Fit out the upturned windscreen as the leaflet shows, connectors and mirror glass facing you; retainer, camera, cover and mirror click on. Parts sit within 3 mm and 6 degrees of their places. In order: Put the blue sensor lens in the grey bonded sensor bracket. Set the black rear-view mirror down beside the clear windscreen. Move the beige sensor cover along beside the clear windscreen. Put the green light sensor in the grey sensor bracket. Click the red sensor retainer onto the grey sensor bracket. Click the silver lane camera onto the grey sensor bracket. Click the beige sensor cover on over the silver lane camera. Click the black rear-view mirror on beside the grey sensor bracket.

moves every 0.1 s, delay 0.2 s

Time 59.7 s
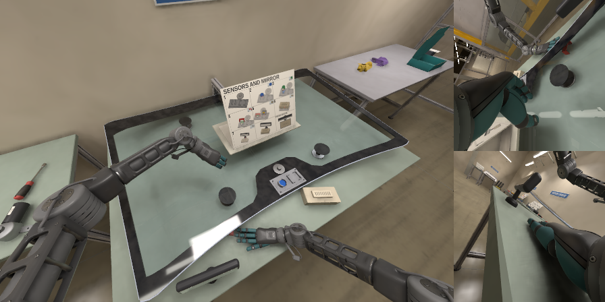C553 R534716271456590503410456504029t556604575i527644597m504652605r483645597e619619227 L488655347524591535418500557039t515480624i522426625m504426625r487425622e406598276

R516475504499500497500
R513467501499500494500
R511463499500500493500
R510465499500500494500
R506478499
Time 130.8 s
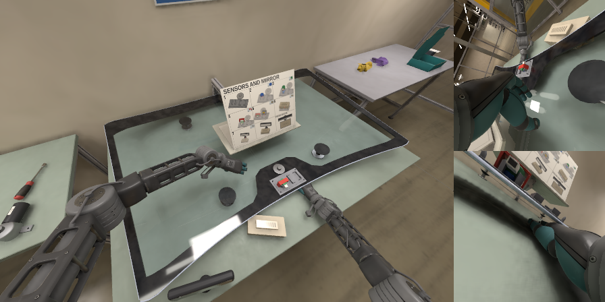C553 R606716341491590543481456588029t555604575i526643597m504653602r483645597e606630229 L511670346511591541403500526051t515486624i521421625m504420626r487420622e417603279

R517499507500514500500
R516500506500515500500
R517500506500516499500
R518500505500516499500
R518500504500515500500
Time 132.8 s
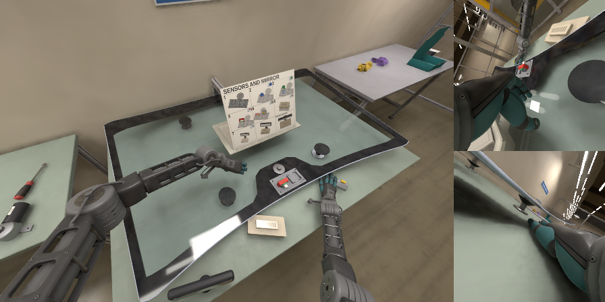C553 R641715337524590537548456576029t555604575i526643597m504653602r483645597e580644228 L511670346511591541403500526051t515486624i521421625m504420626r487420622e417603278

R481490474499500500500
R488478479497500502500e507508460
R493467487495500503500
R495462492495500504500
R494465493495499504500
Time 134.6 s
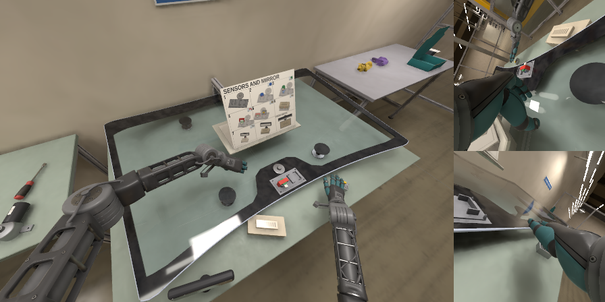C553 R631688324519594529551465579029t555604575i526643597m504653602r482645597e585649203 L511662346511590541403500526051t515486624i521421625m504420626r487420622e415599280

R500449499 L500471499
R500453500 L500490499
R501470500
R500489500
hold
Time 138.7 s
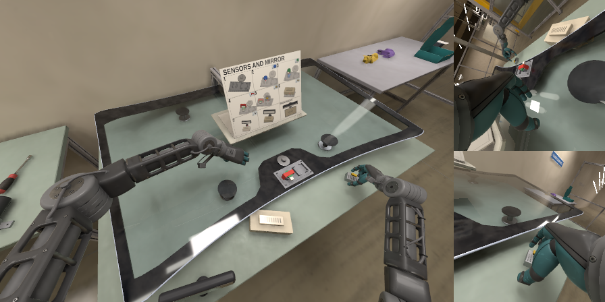C553 R654665334479595522554492584041t515509625i515586626m506543574r490540566e610629226 L511649345511591541403500526051t515486624i521421625m504420626r487420622e412592281

Rt500499500i500499500
R500503499t500499500
Ri500502500
hold
hold
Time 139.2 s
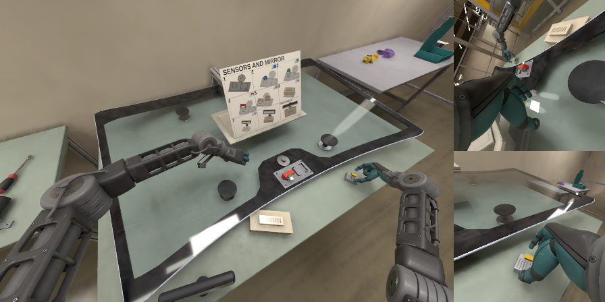C553 R661667337468593519552500585038t515510624i515583626m506543574r490540566e612622234 L511649345511591541403500526051t515486624i521421625m504420626r487420622e412592281

hold
hold
hold
R502510500500501500500
R504519500
R503521500
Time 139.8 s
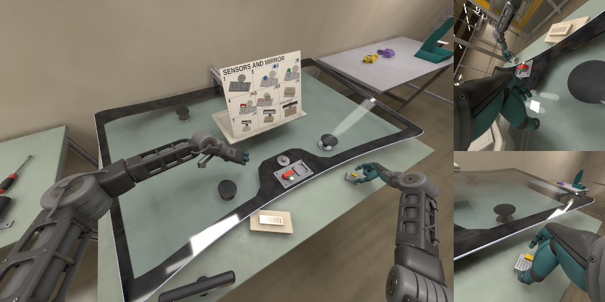C553 R661668337468593519552500585039t515509624i515584626m506543574r490540566e612622234 L511649345511591541403500526051t515486624i521421625m504420626r487420622e412592281

R502515500
R501509500
hold
hold
Rt500507500i500495500
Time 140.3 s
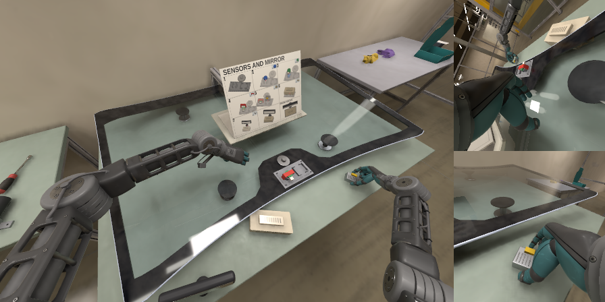C553 R662676337468593519553500585039t515509624i515584626m506543574r490540566e611622236 L511649345511591541403500526051t515486624i521421625m504420626r487420622e412592281

Rt500513500i500489500
Rt500512500i500488500
Rt500501500i500498500
Rt501503499i501496499m500500499r500500499
Rt501508498i501492498m500500497r500500497
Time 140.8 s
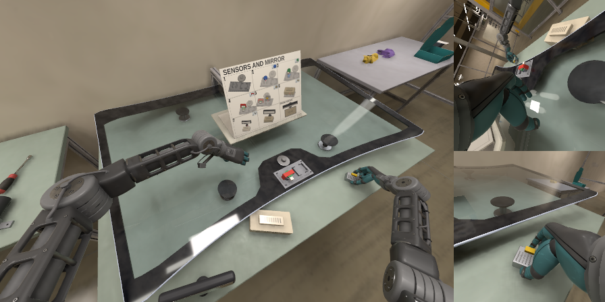C553 R662676337469593519553500585025t515519624i515575625m506543573r490540565e611622236 L511649345511591541403500526051t515486624i521421625m504420626r487420622e412592281

Rt501510498i501490498
Rt501511498i501489498m500500497r500500497
Rt500511499m500500497r500500497
Rm500500497
Rm500500497r500500497
R500497500
R500485500m500500497r500501497
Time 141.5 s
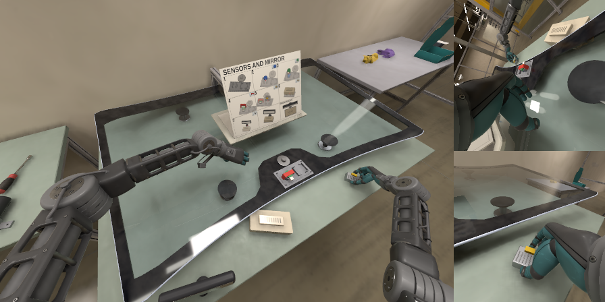C553 R662676337468593519553500585024t515520624i515574625m506544568r490540560e611622236 L511649345511591541403500526051t515486624i521421625m504420626r487420622e412592281

R500473500
R499466499500502500500t501511498m500500497r500501498
R497467498500504501500
R491478495500510501500
R485489492500515500500m500501499r500501499
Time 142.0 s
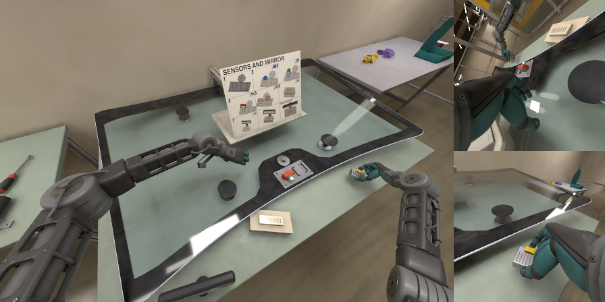C553 R662663336469593520555500583024t515520624i515574625m506544564r490541557e613623232 L511649345511591541403500526051t515486624i521421625m504420626r487420622e412592281

R481498490499518500500
R481500490500519501500
R482500491500519501500
R482500490500518500500
R482501491500518500500
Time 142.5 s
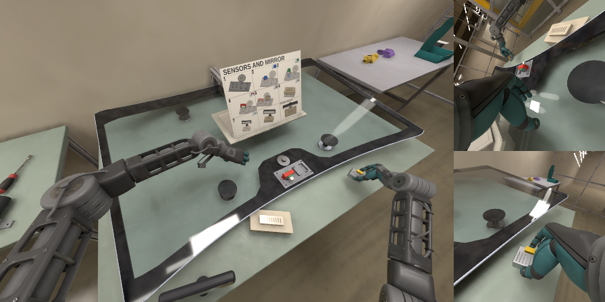C553 R653660332477593529579501562024t515520624i515574625m506545563r490542556e606634222 L511649345511591541403500526051t515486624i521421625m504420626r487420622e412592281

R482502491500518500500
R482502491500519500500
R482503491499519500500
R482503491499518500500
R482504491500518500500
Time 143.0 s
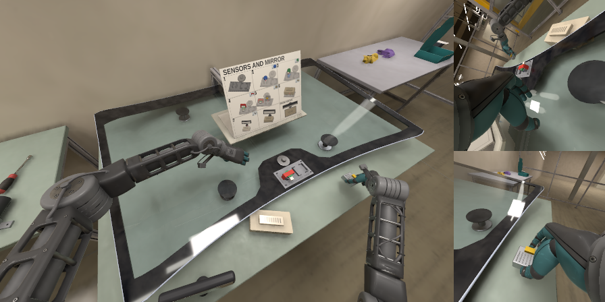C553 R644661327488593535595500532024t515520624i515574625m506545563r490542556e596641219 L511649345511591541403500526051t515486624i521421625m504420626r487420622e412592281

R482504491500518500500
R482504492499518501500
R482504492499519501500
R482505492500519500500
R481506492500518500500e488502503
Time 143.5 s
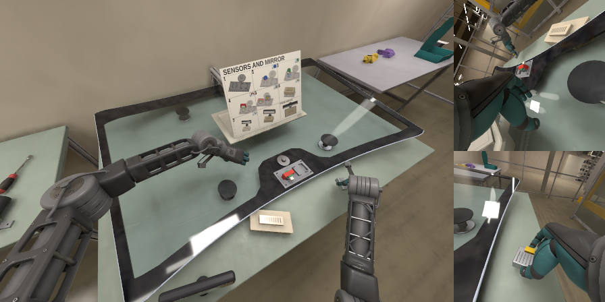C553 R635663322500593537600501498024t515520624i515574625m506545563r490542556e584646221 L511649345511591541403500526051t515486624i521421625m504420626r487420622e412592281

R481507492499518500500e497500502
R484509492499518500500e500499503
R485512493500516500500t502511498r500501500e500499503
R490518496500509500500e499500500
R497522498499503500500e498501498
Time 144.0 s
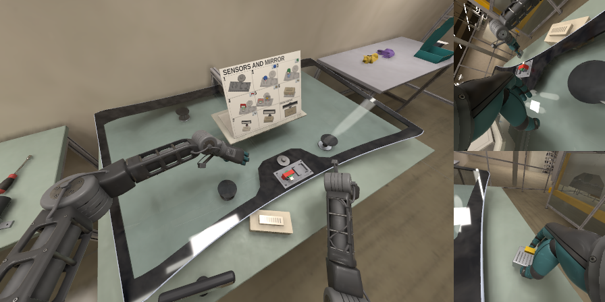C553 R626668318513593535594500466024t515520624i515574625m506545563r490542556e581646222 L511649345511591541403500526051t515486624i521421625m504420626r487420622e412592281

R500519499e498502498
R500512500e499501498
R500506501
hold
R500500500
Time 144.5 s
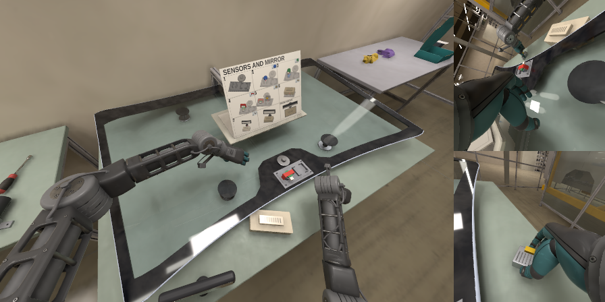C553 R625676318514593534593500463024t515520624i515574625m506545563r490543556e580647222 L511649345511591541403500526051t515486624i521421625m504420626r487420622e412592281

hold
Rt501508499i501492499 L501498500500498500500
Rt500503500i500497500 L507490499500493500500
R500498500t500499500i500501500 L514481499500488500500
R500487500t500497500i500503500 L518479499500485500500
R500476500500499500500t500500499i500500499 L517483499500484500500
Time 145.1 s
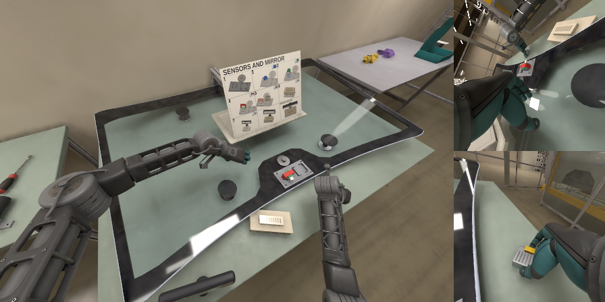C553 R625675317514593534593500463026t516519625i515575625m506545563r490543556e580647222 L513645345507591542401500516051t515486624i521421625m504420626r487420622e413589282

R501477501498493500500t500498500i500502500 L517489499500484500500
R501486501495487501500t500492500i500507500m500499505r500498504 L516494499500485500500
R502493500494484501500m500500506r500499505 L511497499500490499500
R501497500494483500500i500506500m500500506r500499505 L504499499
R500498500494482500500m500500506r500499505
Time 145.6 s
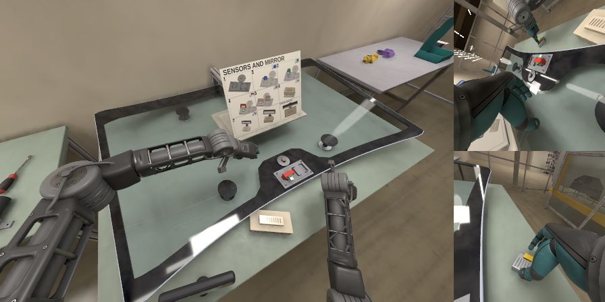C553 R625667318508595531598499478036t516512624i515582625m506544567r490542559e584646221 L521640345496591542400500490051t515486624i521421625m504420626r487420622e419583284

R500498501494482501500m500499505r500499505
R502497501494482501500r500499504e517496493
R501498501495482500500
R501499501495482499500
R500499501494483499500
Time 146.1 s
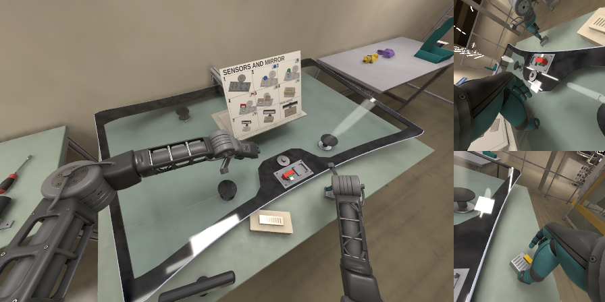C553 R625666318499598521599499511039t516510624i515584625m506543574r490540566e591644217 L521640345496591542401500490051t515486624i521421625m504420626r487420622e418583284

R500498501494483499500
R500498501495482498500
R500499501495482498500
R499499501494482498500
R500499501495483497500
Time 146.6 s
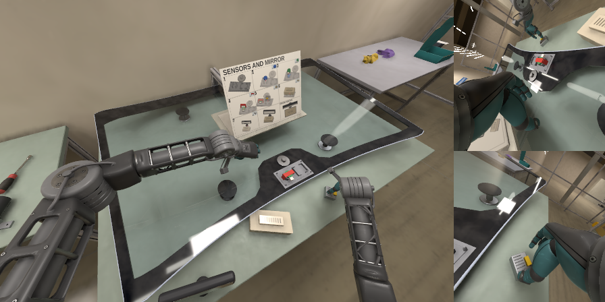C553 R625665318497600509590499543039t516510624i515584625m506543574r490540566e598642214 L521640345496591542401500490051t515486624i521421625m504420626r487420622e419583284

R500499501495483497500
R499500500495482496500
R499499501496482496500
R499499501496482496500e515491494
R500499500497483496500
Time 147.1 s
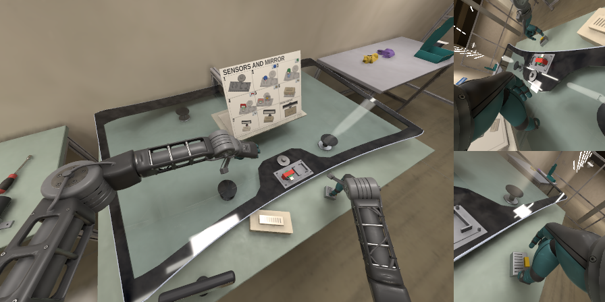C553 R625665318502600499572499570039t516510624i515584625m506543574r490540566e605638212 L521640345496591542401500490051t515486624i521421625m504420626r487420622e419583284

R500500500497483495500
R499501500497482495500
R498500500497482495500
R499499500497483495500
R499499500498483495500
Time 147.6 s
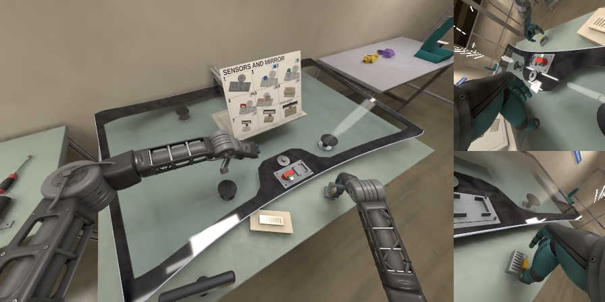C553 R625665318512599495545499589039t516510624i515584625m506543574r490540566e611634209 L521640345496591542401500490051t515486624i521421625m504420626r487420622e419583284

R499500500498482494500
R499501500499482494500
R499501500499483494500
R499500499499483494500
R499500499500482494500
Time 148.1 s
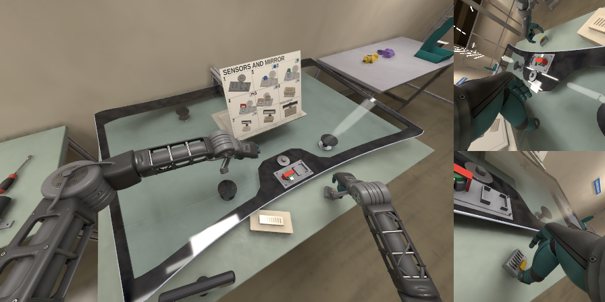C553 R625665318524597497515499599039t516510624i515584625m506543574r490540566e617629206 L521640345496591542401500490051t515486624i521421625m504420626r487420622e419583284

R499501499500482495500
R499501499500483495500
R500500499501483494500
R500501499502482494500
R500501498502482494500
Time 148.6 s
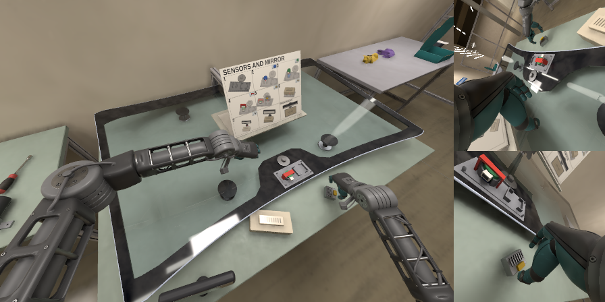C553 R625665318534594507482500598039t516510624i515584625m506543574r490540566e623624202 L521640345496591542401500490051t515486624i521421625m504420626r487420622e419583284

R500501498502483495500
R499501498503483495500
R500502499503483495500
R500502499503482495500
R500501499503482495500
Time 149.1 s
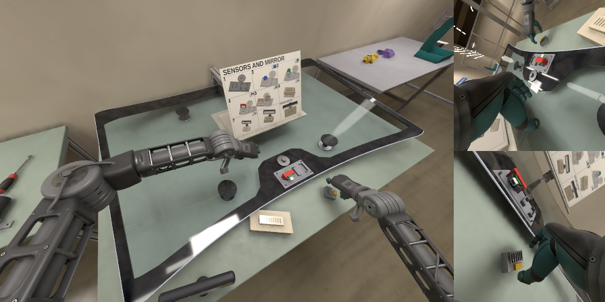C553 R625665318539590522451499587039t516510624i515584625m506543574r490540566e628616198 L521640345496591542401500490051t515486624i521421625m504420626r487420622e419583284

R500501498504482495500
R500503498504482496500
R501503498504483496500
R501502499505483496500
R501502498505482496500
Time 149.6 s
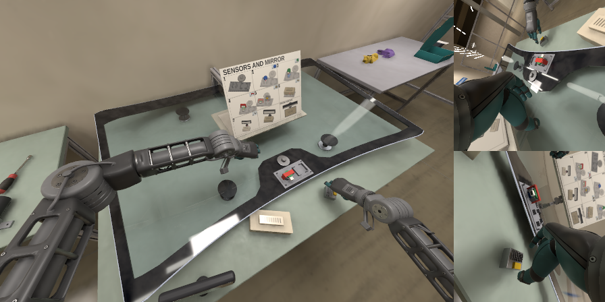C553 R625666318536584541426499567039t516510624i515584625m506543574r490540566e633608196 L521640345496591542401500490051t515486624i521421625m504420626r487420622e419583284

R502503498505482496500
R502502499505483496500
R500502499505484497500
R500501499503489498500
hold
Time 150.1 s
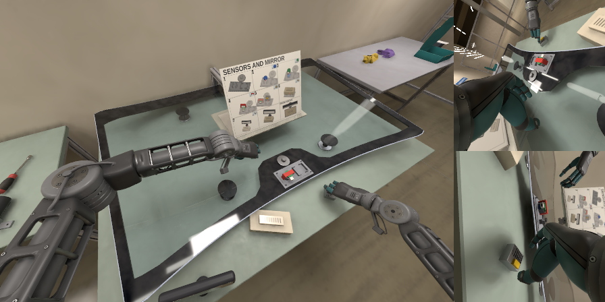C553 R625667317525578558408500540039t516510624i515584625m506543574r490540566e632610195 L521640345496591542401500490051t515486624i521421625m504420626r487420622e419583284

hold
hold
hold
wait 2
R500511500
R500521499499501499500
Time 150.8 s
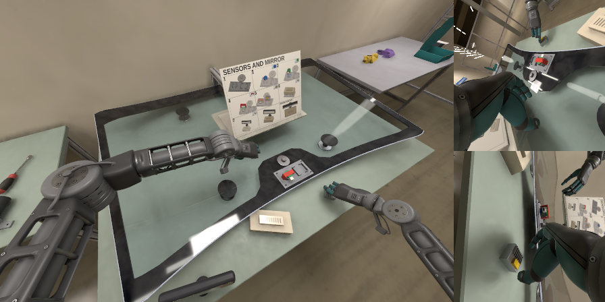C553 R625667317524577559407500537039t516510624i515584625m506543574r490540566e632611195 L521640345496591542401500490051t515486624i521421625m504420626r487420622e419583284

R499522499
R500516499
R500509499
R500503500
hold
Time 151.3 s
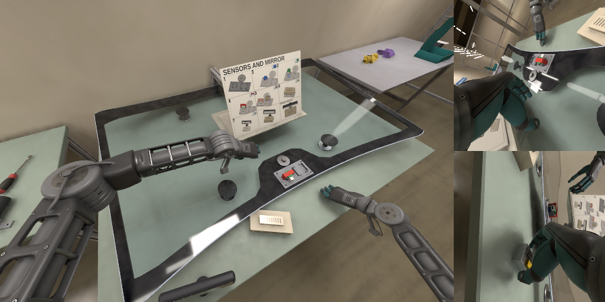C553 R625676317525577558407501538039t516510624i515584625m506543574r490540566e629615196 L521640345496591542401500490051t515486624i521421625m504420626r487420622e419583284

Rt500506500i500494500
Rt500512500i500488500
Ri500488500
Rt500501500i500498500
Rt500503499i501497499m500500499r500500499
Rt500508499i501492499m500500497r500500497
